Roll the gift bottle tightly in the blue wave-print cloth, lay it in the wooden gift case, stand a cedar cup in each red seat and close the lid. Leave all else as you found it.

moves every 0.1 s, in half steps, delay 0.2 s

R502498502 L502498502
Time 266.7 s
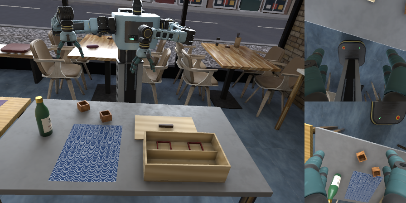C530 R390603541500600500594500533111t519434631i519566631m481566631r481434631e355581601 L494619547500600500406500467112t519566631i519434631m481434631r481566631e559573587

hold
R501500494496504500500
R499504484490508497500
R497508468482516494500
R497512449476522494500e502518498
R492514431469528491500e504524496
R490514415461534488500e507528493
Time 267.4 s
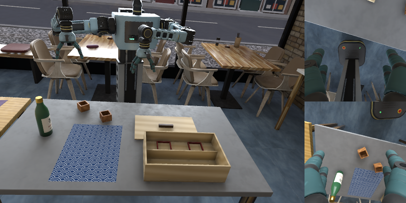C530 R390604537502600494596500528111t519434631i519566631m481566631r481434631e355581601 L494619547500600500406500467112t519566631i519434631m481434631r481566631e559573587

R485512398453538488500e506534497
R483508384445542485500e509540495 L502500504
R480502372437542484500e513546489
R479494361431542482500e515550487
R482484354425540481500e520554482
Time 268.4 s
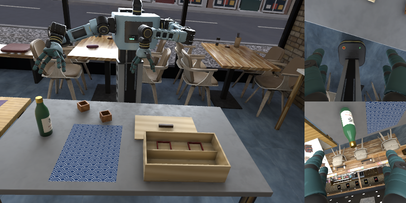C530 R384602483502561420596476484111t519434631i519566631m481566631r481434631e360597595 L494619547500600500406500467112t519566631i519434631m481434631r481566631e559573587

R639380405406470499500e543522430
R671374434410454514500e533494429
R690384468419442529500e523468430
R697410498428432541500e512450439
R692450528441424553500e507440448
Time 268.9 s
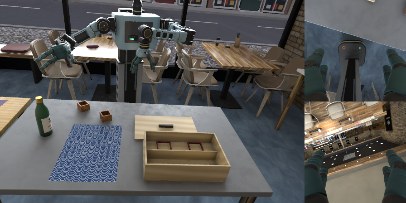C530 R409579459517499401595472517111t519434631i519566631m481566631r481434631e368603582 L494619547500600500406500467112t519566631i519434631m481434631r481566631e559573587

R676500549456420566500e502434458
R649548564468418583500e497430470
R611578577468422607500e494428477
R572592585455424636500
R538596592435420655500
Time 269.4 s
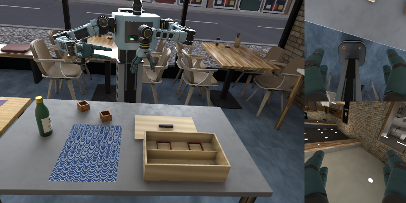C530 R450575468575490434565533568111t519434631i519566631m481566631r481434631e370589570 L494619547500600500406500467112t519566631i519434631m481434631r481566631e559573587

R501598593427412660500
R464596585429406654500
R427590570444408649500e521468470
R395586548466420645500e527464464
R389584522493454636500e539460453
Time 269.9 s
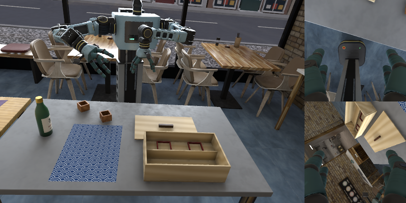C530 R452595485580552471465580548111t519434631i519566631m481566631r481434631e370581568 L494619547500600500406500467112t519566631i519434631m481434631r481566631e559573587

R410580498511498616500e549464448
R436568478511536593500e555462449 Le498500498
R451548467501554578500e556462455
R451526465489558569500e554458459
R445504463480556562500e549458466
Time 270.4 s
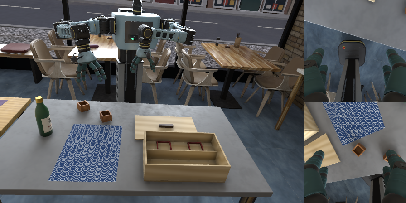C530 R431615486511597481411519542111t519434631i519566631m481566631r481434631e379572558 L494619547500600500406500467112t519566631i519434631m481434631r481566631e559573587

R441486462473552556500e542454476
R441472464467546551500e536456483
R443462467465540547500e531462487
R448456471464534541500e529464489
R456456476467528533500e525470490
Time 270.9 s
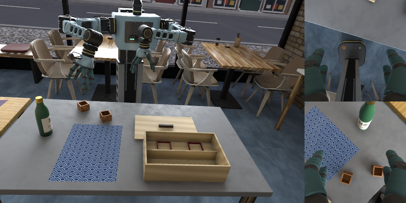C530 R418613478464588469430497571111t519434631i519566631m481566631r481434631e387563553 L494619547500600500406500467112t519566631i519434631m481434631r481566631e559574587

R463458483472522525500e521476492
R473464487478518520500e516482496
R481474492485512515500e514486495
R490484497
hold
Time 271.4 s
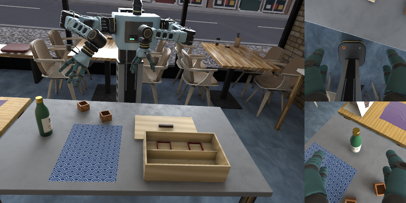C530 R410606473444573461442499582111t519434631i519566631m481566631r481434631e390559553 L494619547500600500406500467112t519566631i519434631m481434631r481566631e559573587

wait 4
R502496504
R503496506
hold
hold
hold
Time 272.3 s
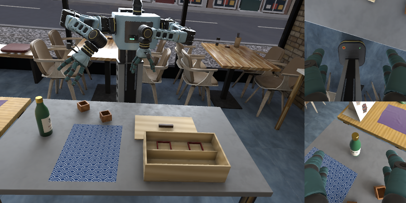C530 R409604473442571460444500583111t519434631i519566631m481566631r481434631e391557553 L494619547500600500406500467112t519566631i519434631m481434631r481566631e559573587

hold
R502506504e504510498 L500508502e498508500
R502522504e504524498 L500524502e498522500
R502542504e504544498 L502542502e498542500
R500556502e504556496 L502556502e500556500
R500564502e502562496 L502566502e500562500
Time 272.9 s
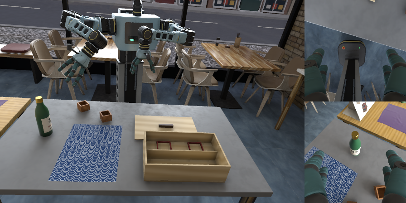C530 R409606473442571460444500583111t519434631i519566631m481566631r481434631e391559553 L494622547500600500406500467112t519566631i519434631m481434631r481566631e559575587

R500558502e502556496 L502560502e500556500
R502548504e504548498 L502550504e500548500
R502538504e504546498 L502540504e500546500
R502526504e504538498 L502528504e498538500
hold
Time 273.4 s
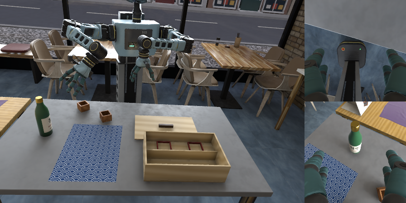C530 R409619473442571460444500583111t519434631i519566631m481566631r481434631e391570552 L494634547500600500406500467112t519566631i519434631m481434631r481566631e559586587

hold
hold
hold
R498510500495500506500t500512500i500488500m500488500r500512500
R494524497491500511500
R485548491484500523500t500511500i500489500m500489500r500511500
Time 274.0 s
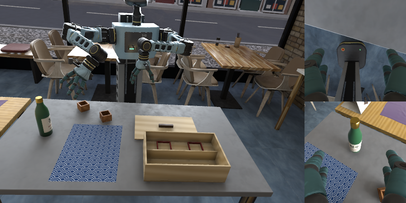C530 R409621473442571460444500583111t519434631i519566631m481566631r481434631e391575553 L494637547500600500406500467112t519566631i519434631m481434631r481566631e559591587

R475572486477500534500t500510499i500490499m500490499r500510499
R470592481470500543500t500504501i500495501m500495501r500505501
R468604479465500549500t500514501i500479501m500479501r500521501
R468608479465500551500t500503500i500495500m500495500r500505500
R468604481467498547500t500514499i500480499m500480499r500520499
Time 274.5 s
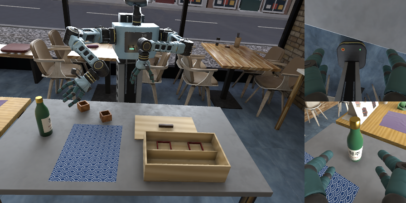C530 R403636469427547451444500583078t519453632i519547632m481547632r481453632e395582549 L494637547500600500406500467112t519566631i519434631m481434631r481566631e559591587

R471586483477498534500t500496499i500506499m500506499r500494499
R475562486486498519500i500507499m500507499r500493499
R483534492
R492514497
hold
